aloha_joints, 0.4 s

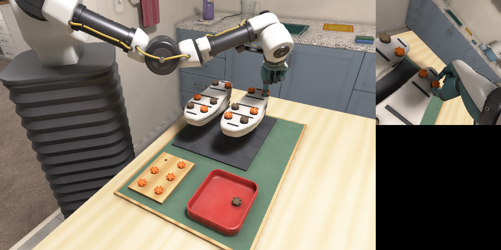R joints 54 10 53 39 -90 -59, 636 -228 1017, 0 0 -100, 52 85 0, 11, tips 15 28 125, 15 63 125, 7 44 74, -10 40 66, -21 40 59. Torso joints 453. Base. Camera 217 -991 1445, 15 82 -56, 98 -21 -4
[0.949, 0.168, 0.923, 0.676, -1.566, -1.035, 0.11, 0.015, 0.028, 0.125, 0.015, 0.063, 0.125, 0.007, 0.044, 0.074, -0.010, 0.040, 0.066, -0.021, 0.040, 0.059, 0.453, 0.000, 0.000, 0.000]

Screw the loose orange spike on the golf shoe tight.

[0.706, 0.049, 1.315, 0.181, -1.390, -0.218, 0.00, 0.017, 0.044, 0.121, 0.017, 0.049, 0.121, 0.007, 0.044, 0.069, -0.009, 0.040, 0.060, -0.020, 0.041, 0.055, 0.453, 0.000, 0.000, 0.000]
